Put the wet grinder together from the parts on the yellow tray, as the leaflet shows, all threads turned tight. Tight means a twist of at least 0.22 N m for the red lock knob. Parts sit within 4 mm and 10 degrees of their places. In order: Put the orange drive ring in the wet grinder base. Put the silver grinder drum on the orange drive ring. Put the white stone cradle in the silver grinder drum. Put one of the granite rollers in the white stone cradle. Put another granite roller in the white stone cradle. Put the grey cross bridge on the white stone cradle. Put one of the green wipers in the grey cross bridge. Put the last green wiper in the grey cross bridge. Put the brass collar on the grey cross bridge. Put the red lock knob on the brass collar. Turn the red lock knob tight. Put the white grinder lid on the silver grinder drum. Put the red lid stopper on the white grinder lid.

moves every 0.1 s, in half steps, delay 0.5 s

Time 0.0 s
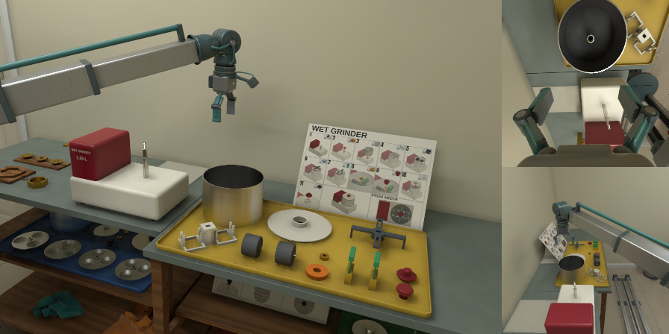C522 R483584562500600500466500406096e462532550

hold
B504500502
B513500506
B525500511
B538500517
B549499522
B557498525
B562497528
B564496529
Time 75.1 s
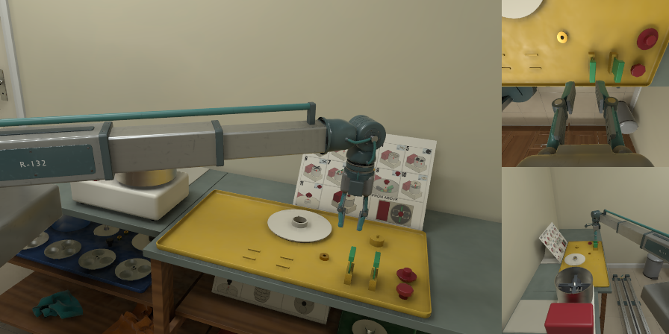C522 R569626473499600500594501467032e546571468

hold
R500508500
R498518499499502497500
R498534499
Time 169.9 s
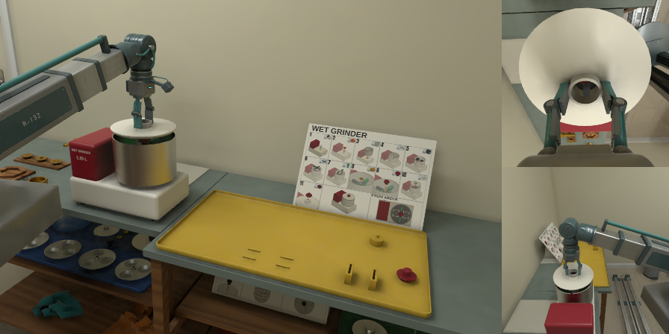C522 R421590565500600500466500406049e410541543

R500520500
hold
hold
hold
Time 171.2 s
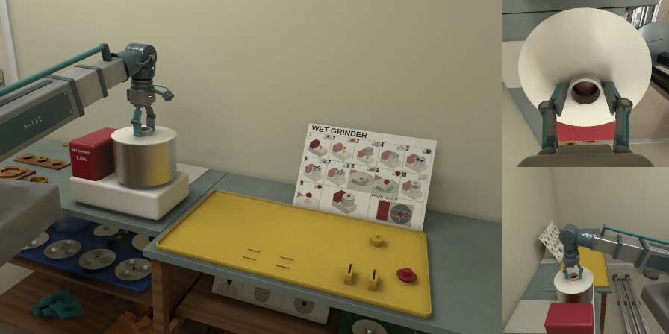C522 R421597565500600499465499406069e410546543

R504474499500500500472
R524460489500498500500
R551460476
R588472458500496500500
R615488446500496500500
R631502436500494500500
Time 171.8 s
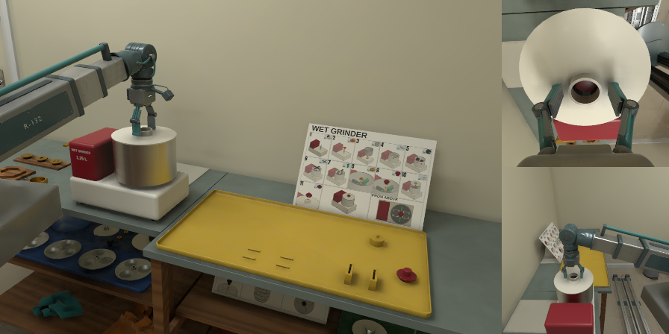C522 R421595565500600499465499406070e410544543

R636508433500494500500
R636512433501494498500
R638514434499494497500
R638516434499494497500
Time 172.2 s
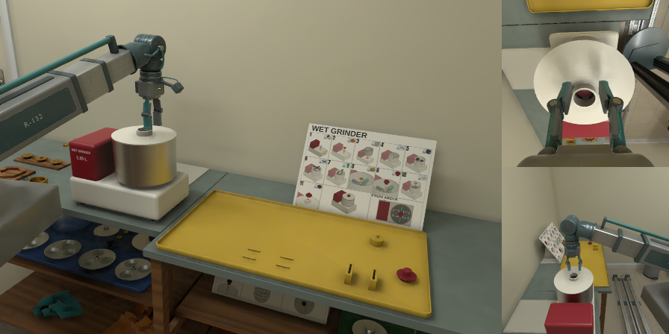C522 R434590559500600500467500406042e421540539

R638518434498494499500
R638522434500494500500
R635524435500494500500
R635524435501494498500
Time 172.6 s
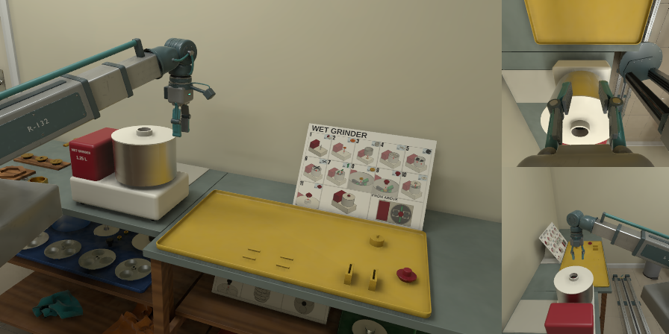C522 R458592547500600500471500404042e442541529

R635524435
R635528435499496497500
R635530435498494499500
R635532435
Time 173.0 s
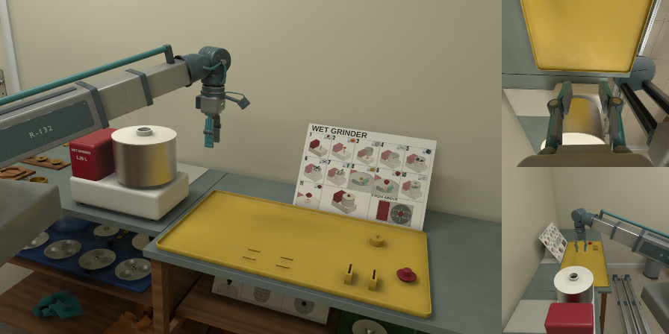C522 R483595535499600500474500403042e464544520

R635532435501494498500
R633534435501494498500
R633534437501494498500
R633536437500494500500
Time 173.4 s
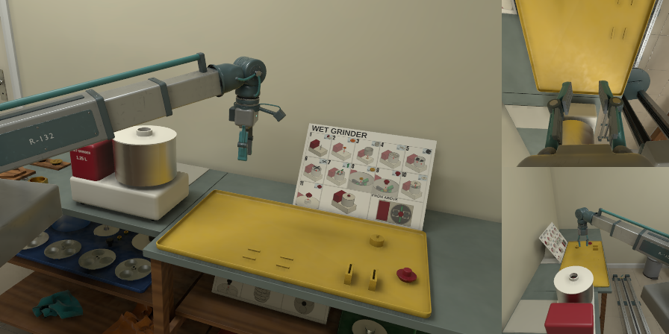C522 R507600524500600500477500403042e486548511

R635536437
R633538435500496500500
R633540437499494497500
R633540437499494497500
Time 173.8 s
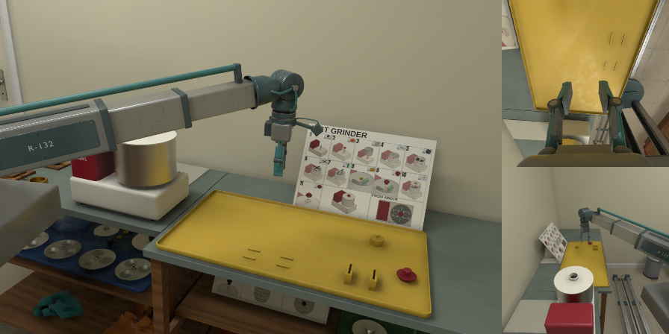C522 R527605513500600500480500402042e502551504

R633540437501494498500
R633540437500494500500
R633540437
R631542436500496500500
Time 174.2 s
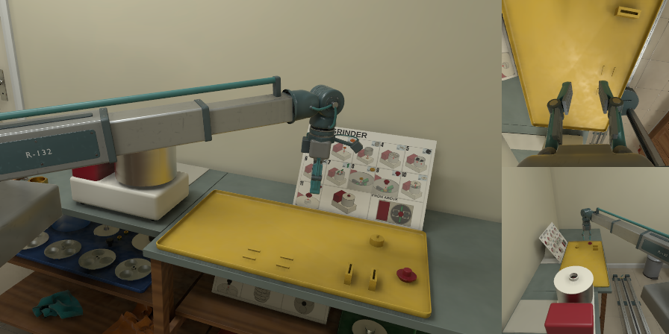C522 R554613501500600500484500401042e531558493

R630548438500494500500
R625558441
R616570444499496497500
R591584455499496497500
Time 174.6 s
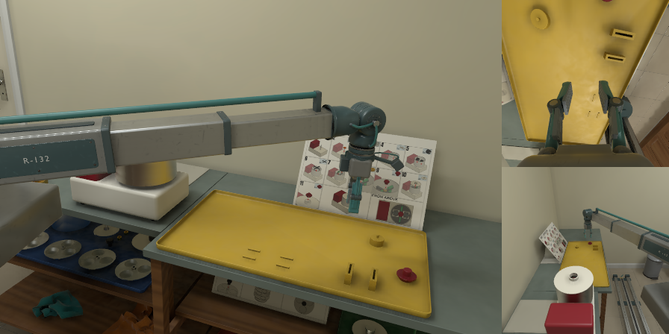C522 R578620490500600500487500401042e554564483

R565588468
R536574484
R516554495
R504528499
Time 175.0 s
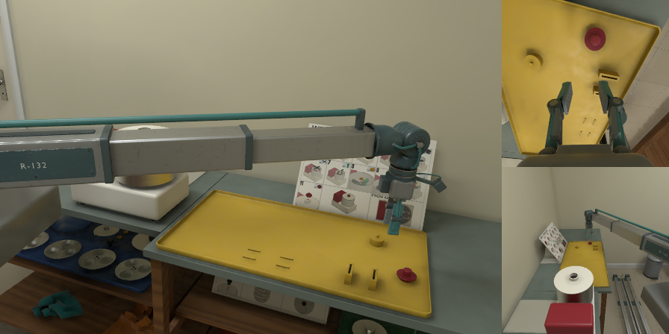C522 R600630479499600500490500400042e576573474

hold
hold
hold
hold
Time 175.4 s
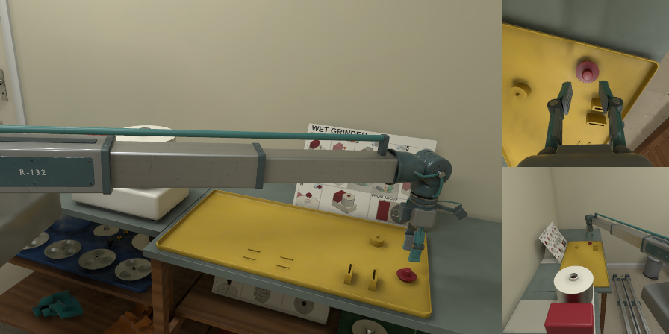C522 R609643475500600500492500400042e584585471

hold
R498508499
R497518497
R495536494
R497546495502500501500
R497546497
R498536499
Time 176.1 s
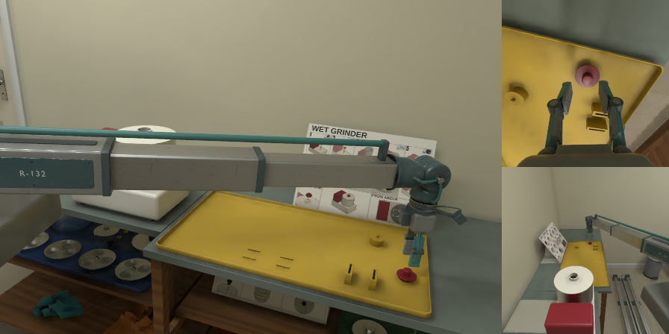C522 R609645475500600500492500400042e584587471

hold
R500506500
hold
R501500498500500500460
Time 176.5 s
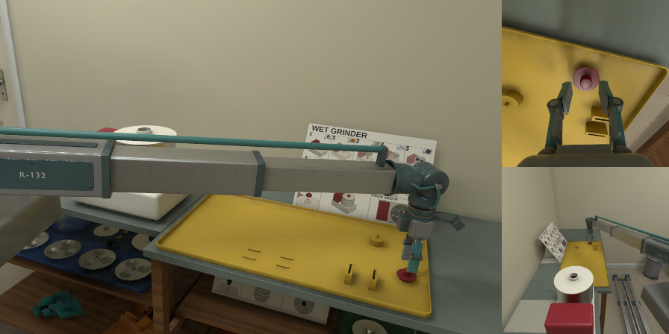C522 R608651474500600500492500400042e584593470

R500500500500500500460
R500500500500500500460
hold
R500500500500500500465
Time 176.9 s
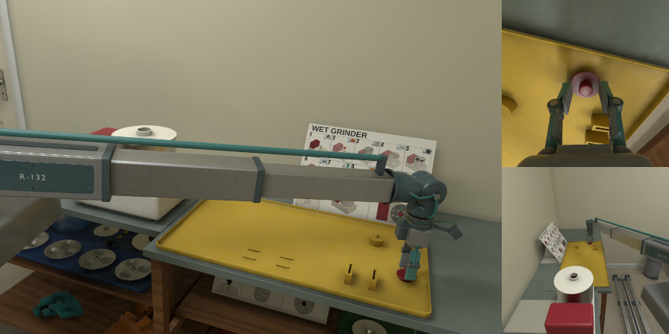C522 R608654474500600501492501400042e584595470

hold
hold
hold
hold
hold
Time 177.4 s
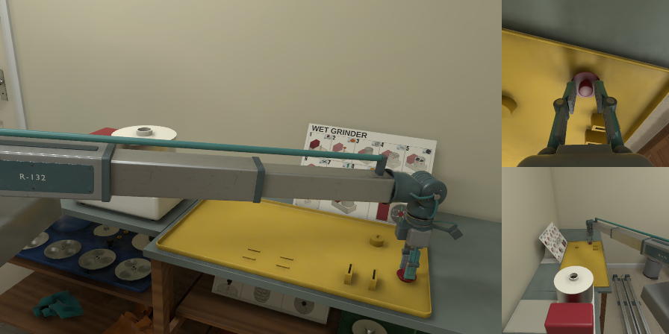C522 R608654474500600501492501400021e584595470

R500488500
R498470499
R490440505
R476414511
R446400527
R419398540
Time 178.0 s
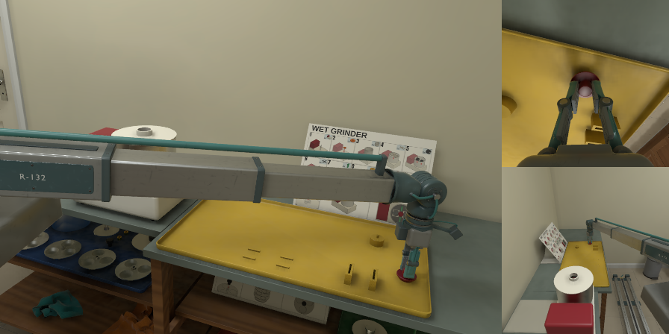C522 R608654474500600501492501400020e584595470

R392410552
R382422557499498502500
R375436559499498502500
R372442563
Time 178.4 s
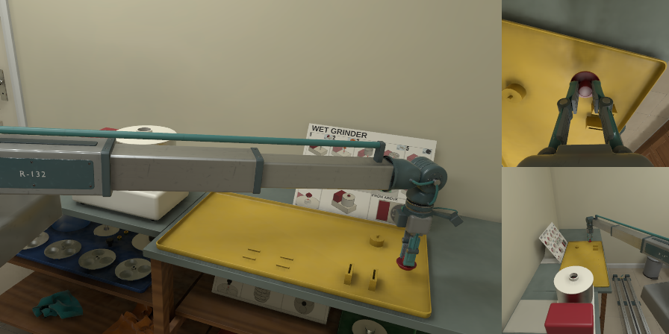C522 R604641476500600501491501400020e580583471

R370446562500498500500
R369446564
R370444562500498500500
R370446562
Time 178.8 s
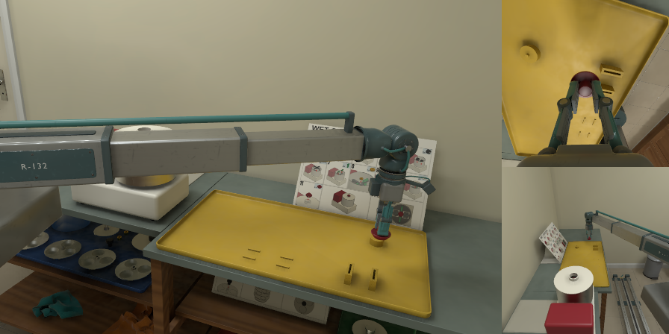C522 R587627484500600501492501400020e565573477

R369446564
R369446564499498502500
R369448564
R369448564
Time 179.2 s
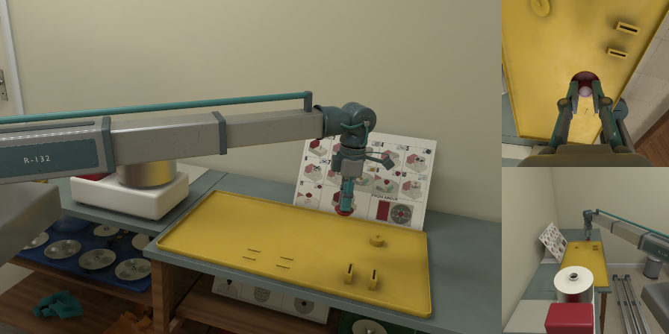C522 R561616496500600500493500400020e537561489

R369452564502498501500
R367452563
R367454563502498501500
R367454563
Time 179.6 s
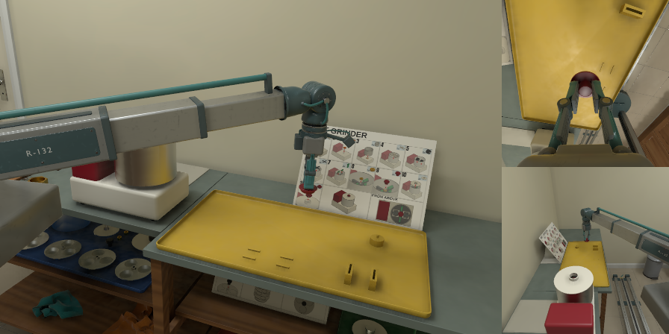C522 R538607508500600500494500400020e515553499

R367458565499496502500
R367460565
R365464565
R365464565
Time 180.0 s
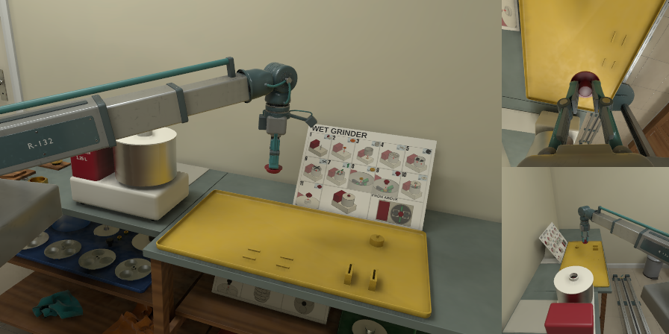C522 R514598519501600500495500400020e493546507

R362468566502498501500
R364470567
R364474567
R364476567499498502500
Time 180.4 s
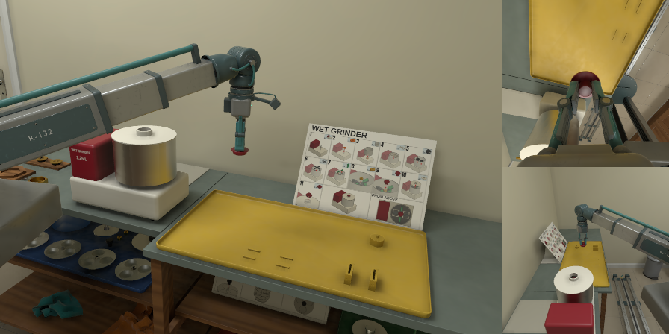C522 R491591531500600500497500400020e471540517

R362478566
R362482566499498502500
R362486566
R364490567502498501500
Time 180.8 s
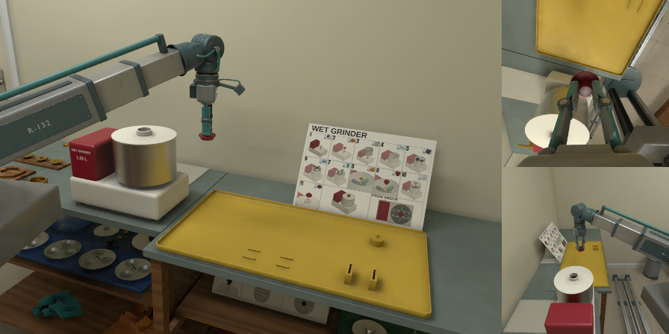C522 R466585542501600500498500400020e449536526

R374498561
R392506552
R429518534499498502500
R465526518
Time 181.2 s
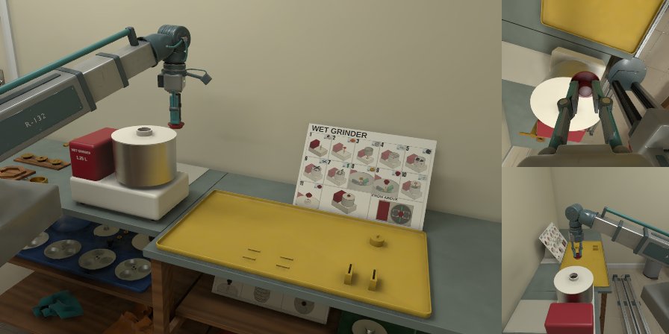C522 R442582554500600500499500400020e428533535

R489522507
R499512502502500501500
hold
hold
